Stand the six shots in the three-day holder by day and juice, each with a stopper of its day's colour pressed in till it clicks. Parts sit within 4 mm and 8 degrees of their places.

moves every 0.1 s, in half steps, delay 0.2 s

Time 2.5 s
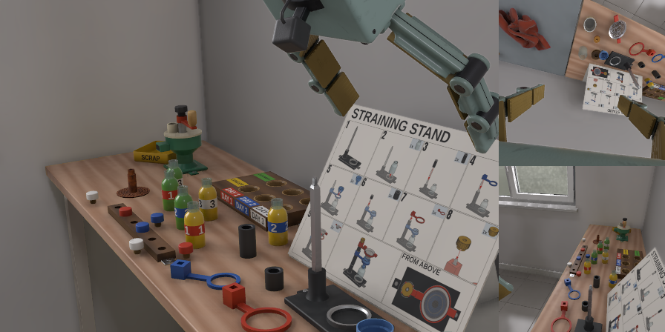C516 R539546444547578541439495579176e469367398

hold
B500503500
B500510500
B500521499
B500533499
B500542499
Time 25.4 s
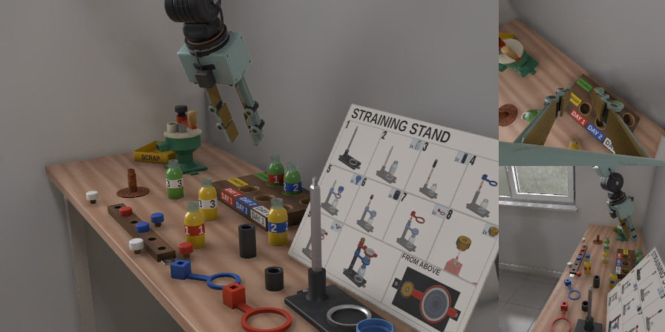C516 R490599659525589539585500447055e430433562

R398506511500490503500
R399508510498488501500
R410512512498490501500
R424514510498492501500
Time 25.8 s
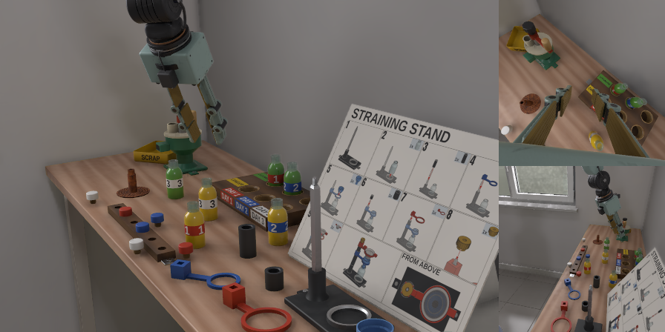C516 R467599661521588541589500454055e417427566

R444518507498494501500
R462516505
R479514505
hold
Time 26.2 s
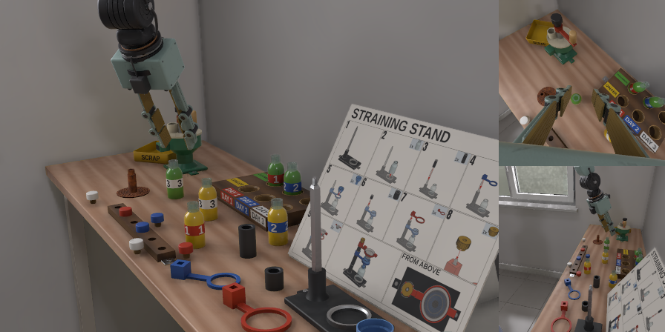C516 R453602662519589542591500460055e411428569

hold
R498502501
hold
hold
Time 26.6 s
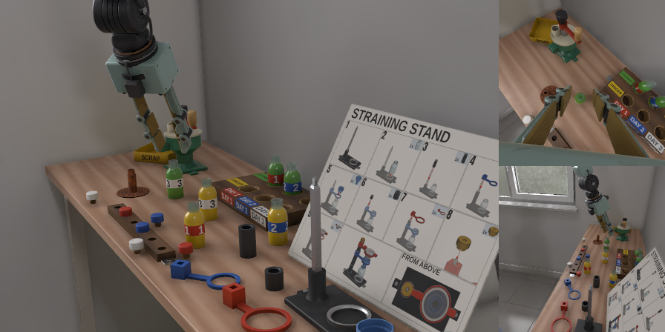C516 R452603663518589542591500460055e411428570

hold
R500512500
R499526498
R499538498
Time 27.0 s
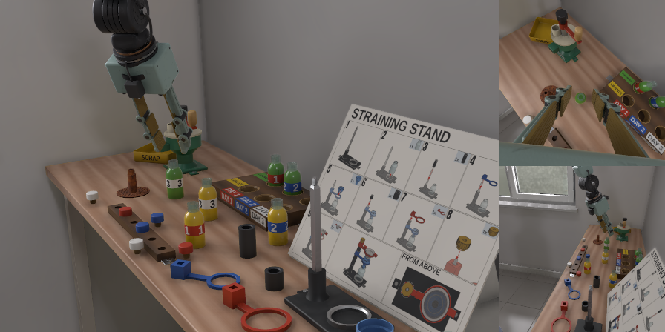C516 R452604663518589542591500460055e411428570

R500538500500500500460
R501528502500500500460
R500518500500500500460
R499506498
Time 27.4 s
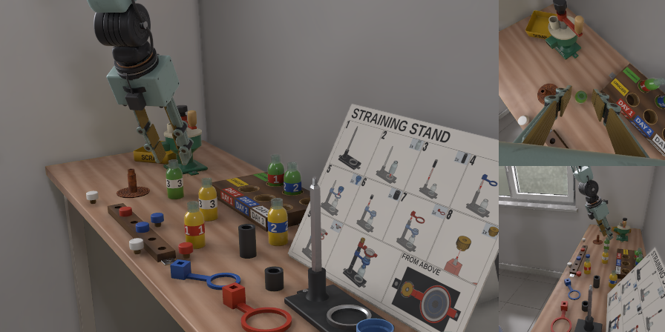C516 R451611663518589541591500460055e412433572

hold
hold
R500500500500500500460
R500500500500500500468
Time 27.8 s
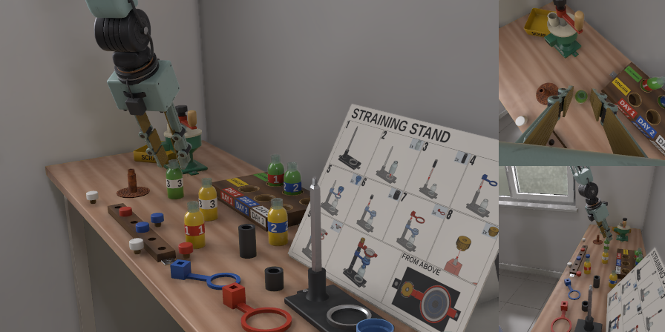C516 R451613663518589542591500460032e412435573

R500500500
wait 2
R503484498
R509468491
R526452474500504500500
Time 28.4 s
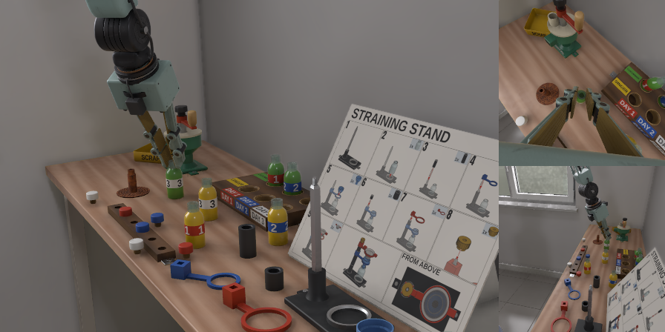C516 R451612663518589542591500460021e412435572

R546448458498508501500
R566450444498510501500
R577454436498510501500
R589462435500512500500
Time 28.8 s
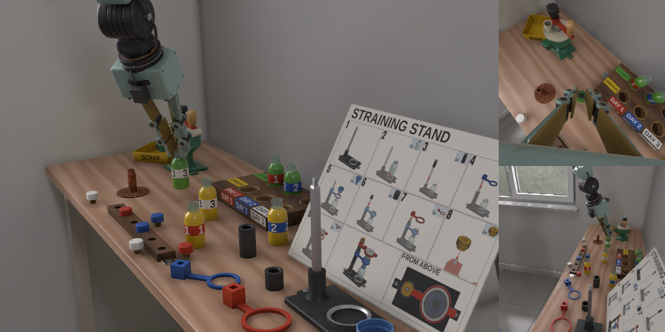C516 R458603656520589541590500456021e416425565

R595466433500514500500
R597470439500514500500
R600472440498514501500
R605476444498514501500
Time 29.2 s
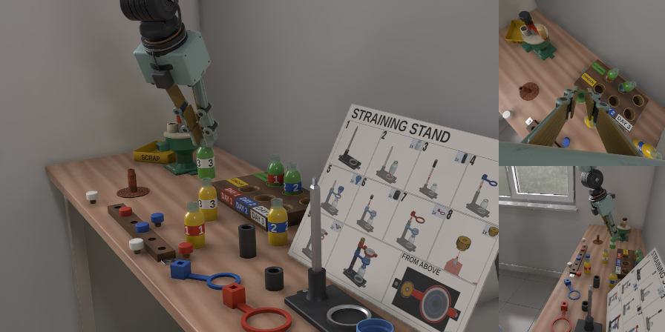C516 R473596645523589540586500449021e423420558

R606478445500512500500
R612484451502512499500
R611492456502512499500
R611502459500512500500
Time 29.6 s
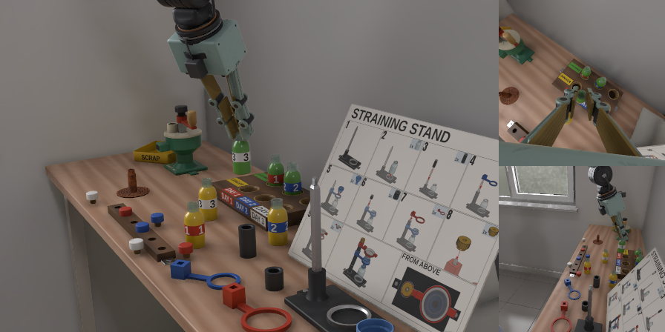C516 R496590632527589536580500441021e436417547

R608514463500512497500
R591536473500510497500
R567552480502508496500
R540552487502506496500
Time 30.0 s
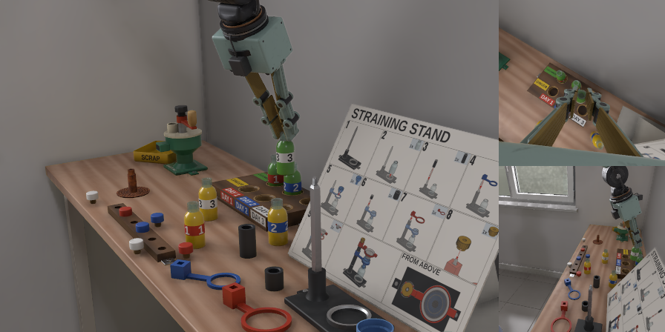C516 R519591625528590534575501434021e448423542

R517540493
R503524498
hold
R497502500
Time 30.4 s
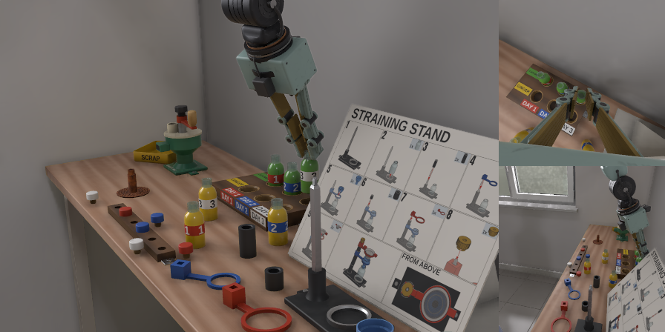C516 R526601623531589533573501432021e452431544

hold
hold
R500500500
hold
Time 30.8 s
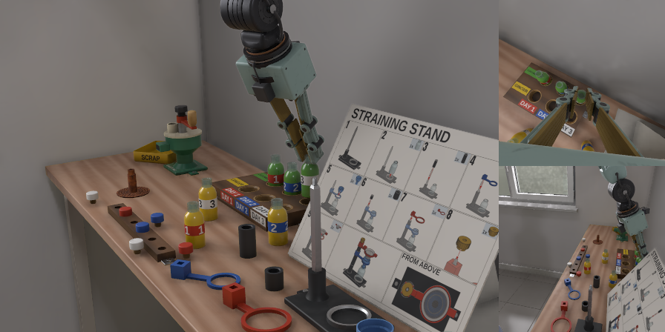C516 R526602623531589533573500432021e452431544

hold
R500506500
R500514500
R500524500
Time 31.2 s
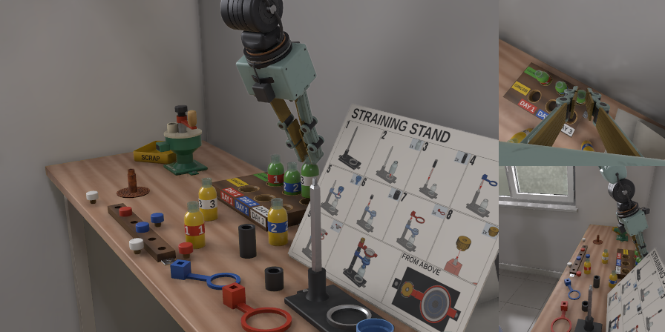C516 R526602623531589533573500432021e452431544

R500526500
R500526500
R501524502
R500518500
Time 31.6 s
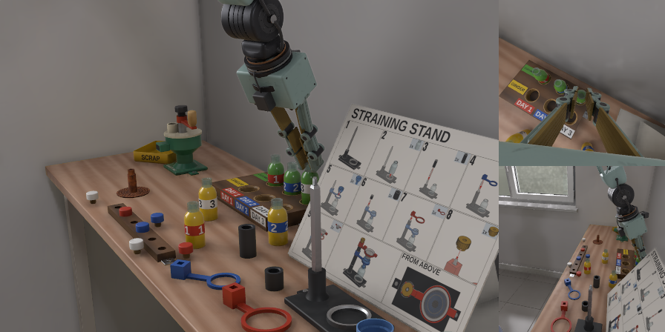C516 R526608623531589533573500432021e454435545

R500512500
hold
hold
hold
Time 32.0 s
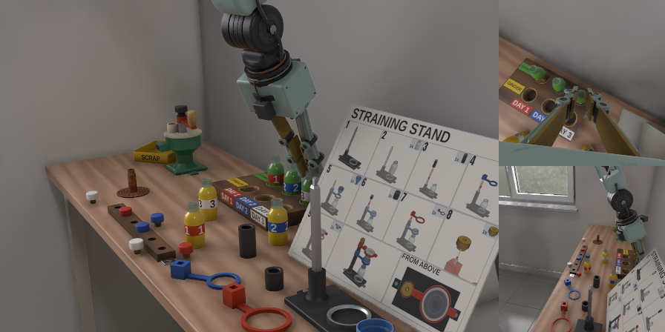C516 R526610623531589534573500432021e454437546

R500500500500500500534
hold
hold
hold
hold
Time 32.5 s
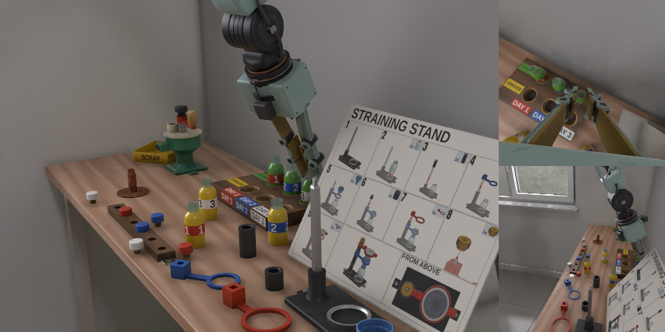C516 R526610623531589533573500432026e454438546

hold
hold
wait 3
R497486500
R490470500
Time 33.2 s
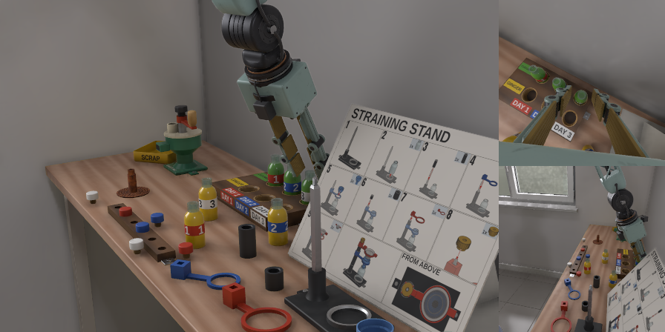C516 R526610623531589533573500432055e454438546

R470454502500496500500
R445450502498494501500
R418460501498492501500
R399472502498492501500
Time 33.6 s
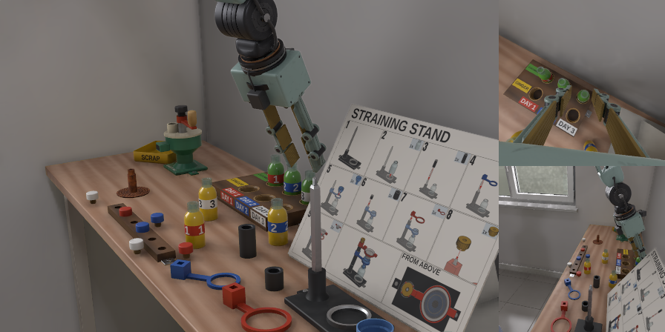C516 R520602623530589534575500433055e449429545

R389488505497490502500
R389496505497490502500
R390502506497488502500
R389506509498488504500
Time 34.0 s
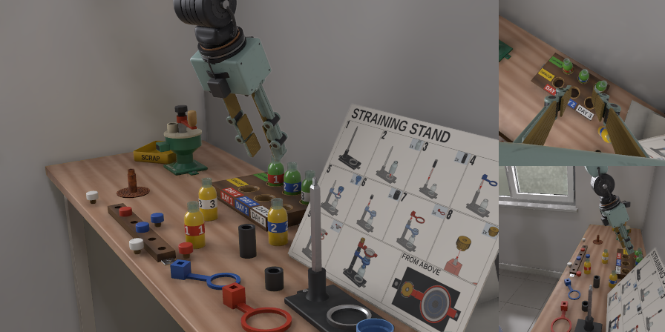C516 R501598623529589535578500438055e441422547

R400510507498490504500
R414514506498490504500
R436518506500492503500
R461520503
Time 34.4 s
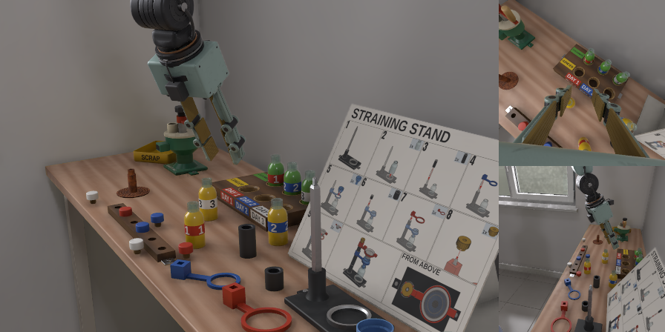C516 R477600624525590537583499444055e429417552

R482516503500498503500
R491508501
hold
R500502500
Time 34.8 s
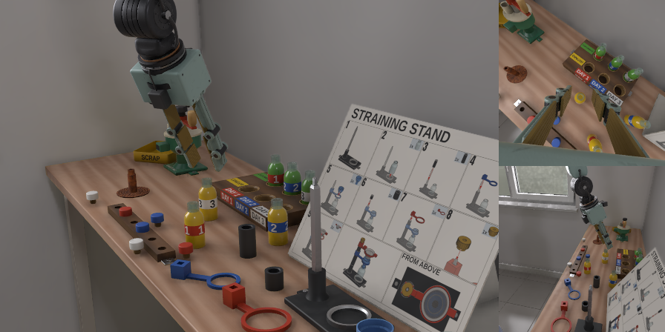C516 R472603625524590537584500446055e427419555

hold
hold
hold
R500512500
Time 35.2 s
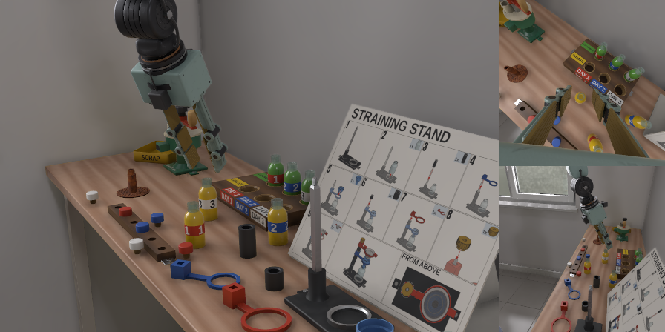C516 R472603625523590537584500446055e427419555

R500526500
R500538500
R500538500500500500460
R500528500500500500460
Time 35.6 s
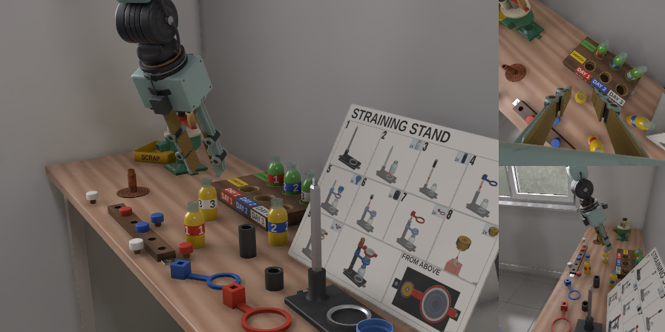C516 R472607625523590537584500446055e428421555

R500518500500500500460
R500506500502500499460
R500500500502500499463
hold
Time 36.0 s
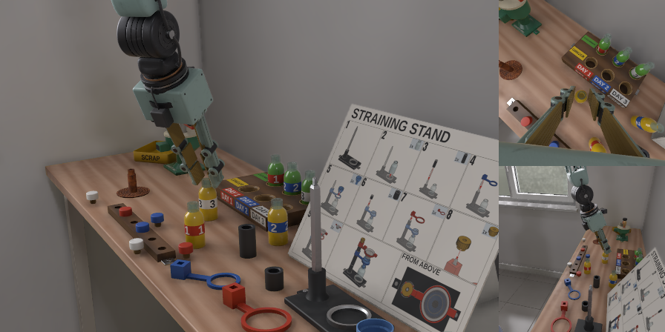C516 R472612625523590537584500446029e430426558

R500500500
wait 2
R502486499
R506470498
R525454494498502501500
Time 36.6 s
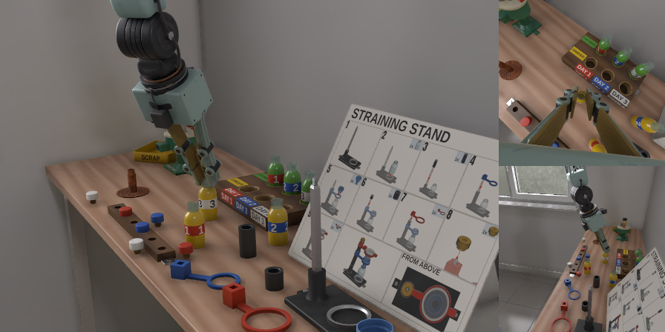C516 R472612625524590537584500446021e430426558

R548450488498506501500
R575456482498510501500
R592464477500512500500
R600478476502512499500
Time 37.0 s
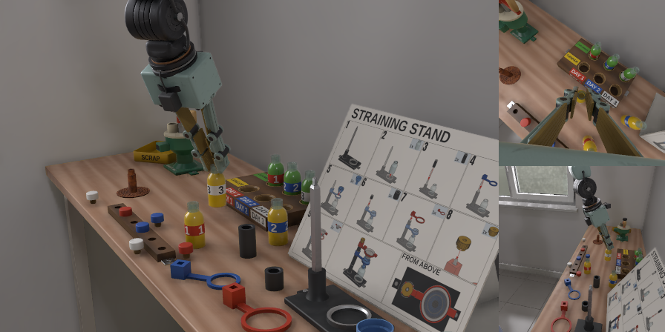C516 R479603623524590536583500444021e430420554

R602486475502512499500
R593494476500510497500
R581504480500508497500
R560512485503506498500
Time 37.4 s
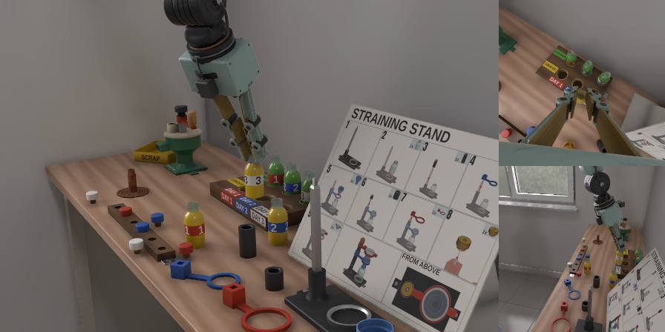C516 R499599618527590533578500437021e439419546

R536514489503504498500
R517512493502502499500
R508506494
hold
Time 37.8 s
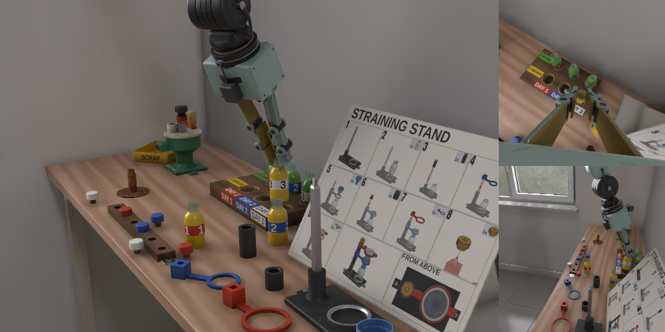C516 R510601616529590533575500434021e446423544

hold
R500500500
hold
hold
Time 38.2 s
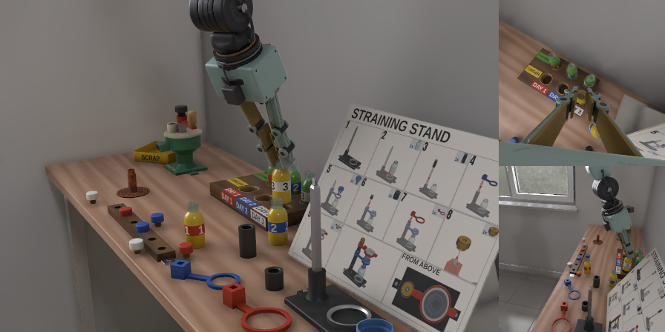C516 R511602615529590533575500434021e447423543

hold
R498508501
R498516501
R500524500
R502524499
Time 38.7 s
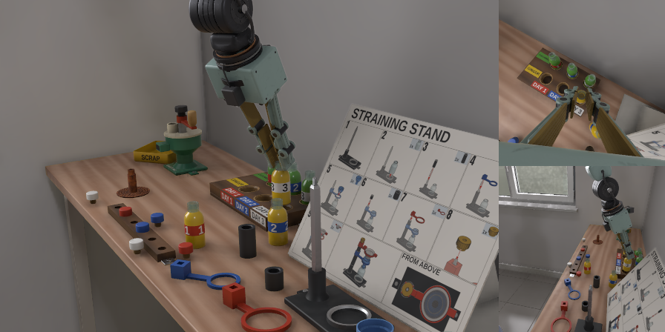C516 R510603615529590533575500434021e447424544

R500524500
R500524500
R500520500
R500514500
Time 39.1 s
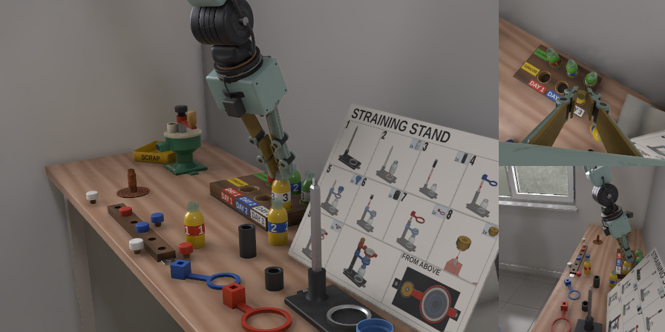C516 R510609615529590533575500434021e449429546

hold
hold
R500502500500500500534
hold
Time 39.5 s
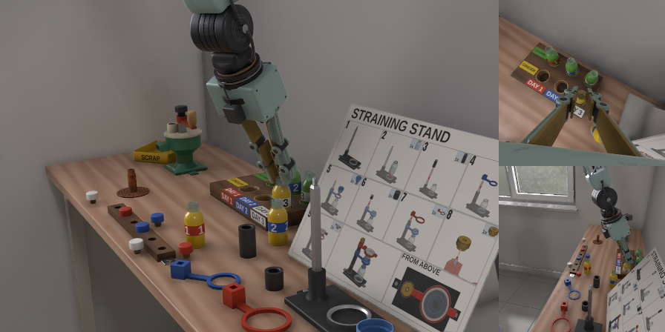C516 R510610615529590533575500434021e449430546

R500500500
hold
hold
hold
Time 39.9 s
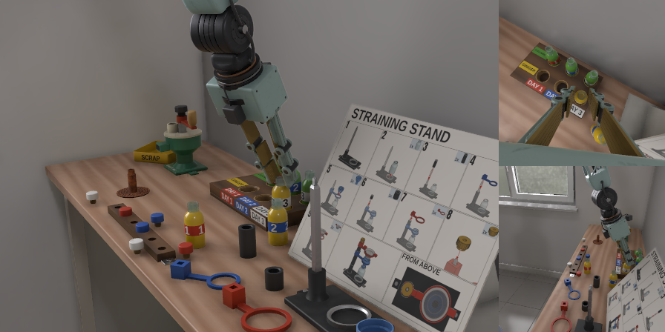C516 R510610615529590533575500434050e449430546

hold
hold
R499486498
R499472491
R497456471500502500500
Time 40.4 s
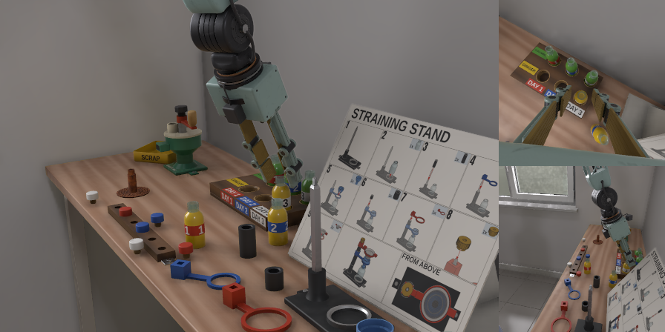C516 R510610615529590533575500434055e449430546

R494454446498504501500
R490462419498506501500
R487478404498508501500
R489496405500508500500
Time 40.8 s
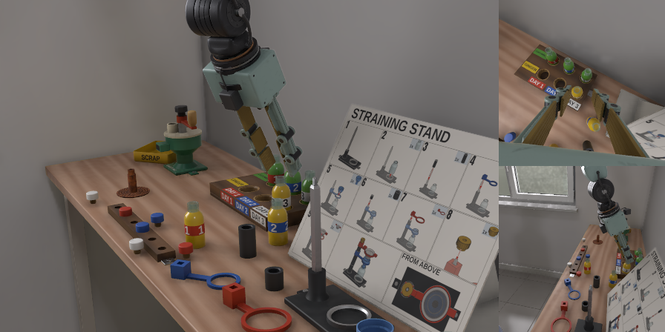C516 R509601608530590533574500432055e448422541

R490506419498506501500
R494516443
R499522467497504502500
R500518486
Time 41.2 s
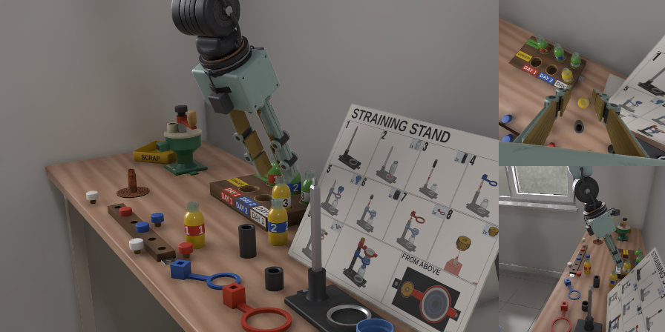C516 R507601588531589532570501429055e450415532

R499510496
hold
hold
hold
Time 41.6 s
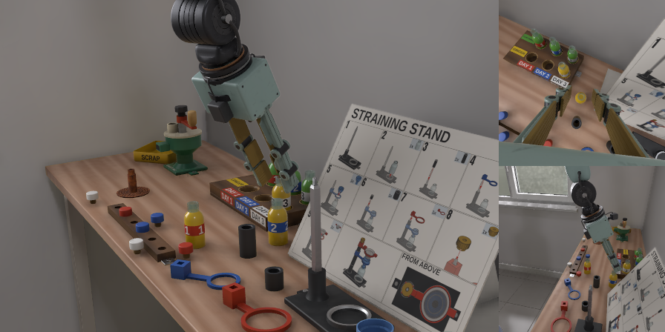C516 R507603587531590531570500428055e451416533

R499512498
R499526498
R500538500
R501538502500500497460
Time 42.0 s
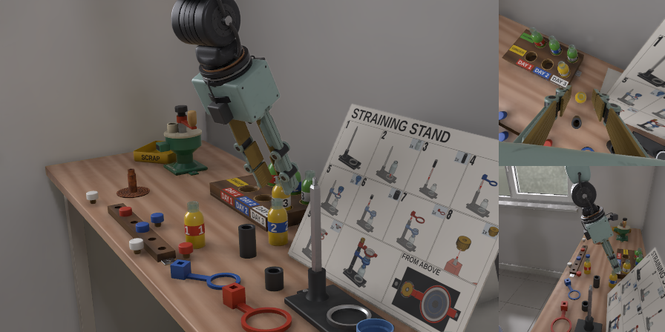C516 R507606586531590530569500428055e452418534

R500530500500500497460
R500518500500500500460
R499506498500500500460
R500502500500500500462
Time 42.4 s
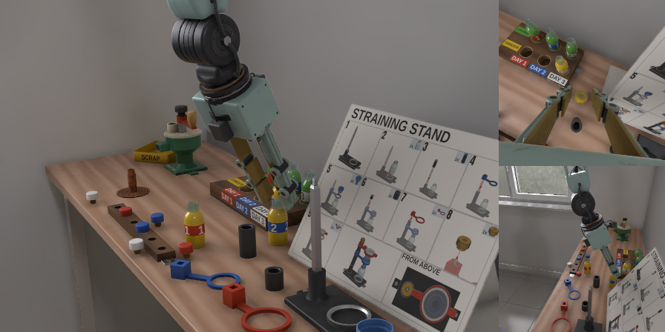C516 R507612587532590530570500428045e454423536

hold
hold
hold
hold
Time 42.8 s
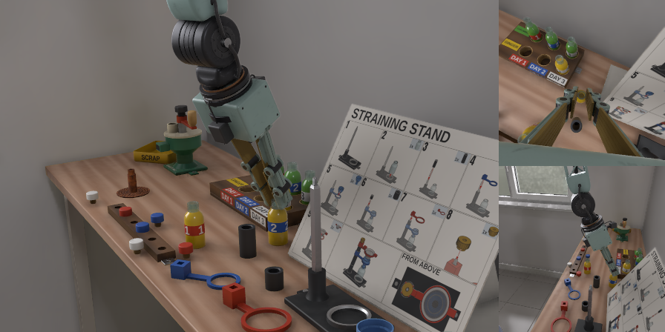C516 R507612587532590530570500428021e454424536

R500484500
R498466501
R494438509500498500500
R488420521
R476412539498494501500
R468416562498490501500
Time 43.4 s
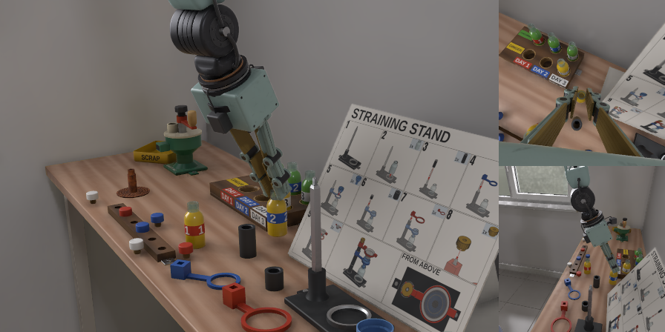C516 R506606587532589531570500428021e452418534

R468432583500490500500
R473448597500490500500
R481468606503490500500
R495484611503490500500
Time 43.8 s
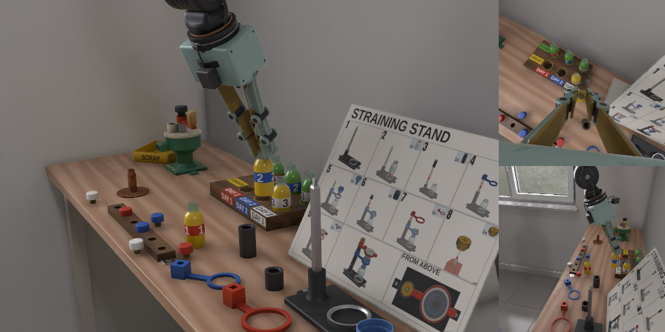C516 R501589599530590532574499432021e441407534

R508510612503492498500
R515536605502494496500
R514560576
R509570548505498497500
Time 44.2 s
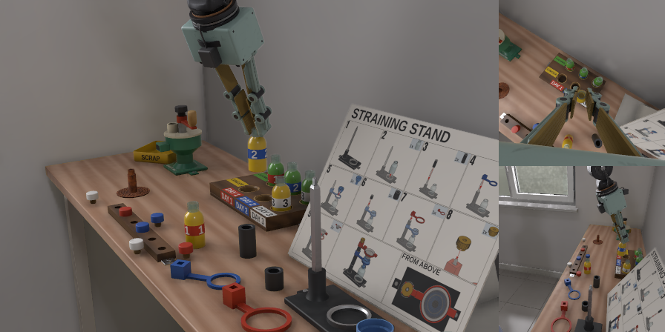C516 R500585620526591533578500438021e436411542

R505562521
R503546505
R499524498
R500510497
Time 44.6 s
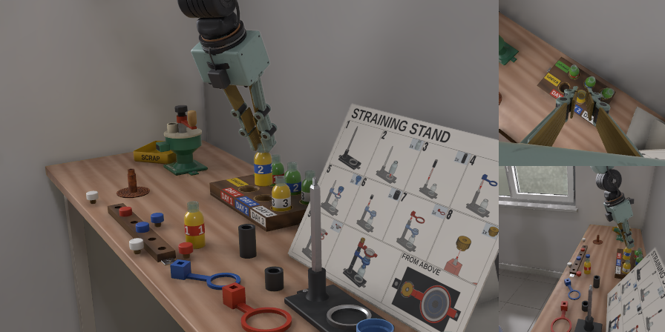C516 R502599632527590534579500439021e440426551

hold
hold
R500500500
hold
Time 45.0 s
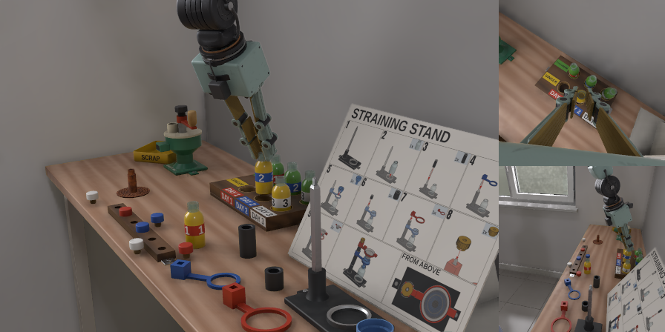C516 R502602632527590535579500439021e440427551

hold
R499508498
R500516500
R500524500
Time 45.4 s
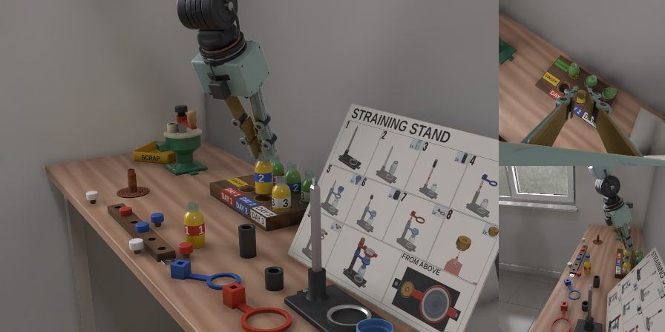C516 R502602632527590535579500439021e440427551

R500526500
R502526499
R502524499
R500518500
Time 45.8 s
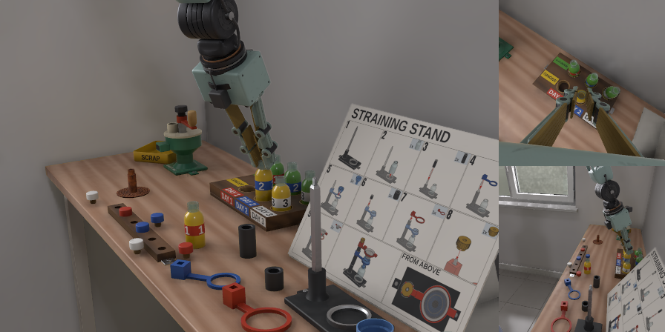C516 R502608632527590535579500439021e441431553

R498512501
R500506500
hold
hold
